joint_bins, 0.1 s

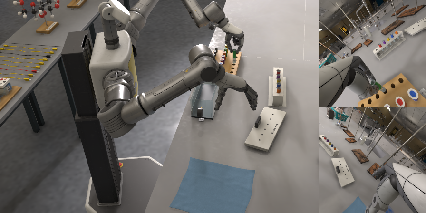R joints 99 107 -72 90 -76 79 -172, 521 -498 303, 0 0 -100, 100 0 0, 104, tips 9 -10 133, 25 112 135, 7 113 135, -11 113 131. L joints 114 72 -112 125 68 -45 71, 633 182 112, 1 0 -100, -96 29 -1, 3, tips 16 -36 134, 17 -63 135, 7 -47 77, -11 -43 69. Torso joints 642. Base. Camera 331 -1611 1184, -5 79 -61, 100 -1 -9

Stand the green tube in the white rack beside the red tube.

128 128 128 128 128 128 128 255 128 128 128 128 128 128 128 128 128 128 128 128 138 123 127 119 145 127 118 0 128 128 128 128 128 128 128 128 126 128 128 127 128 128 128 128
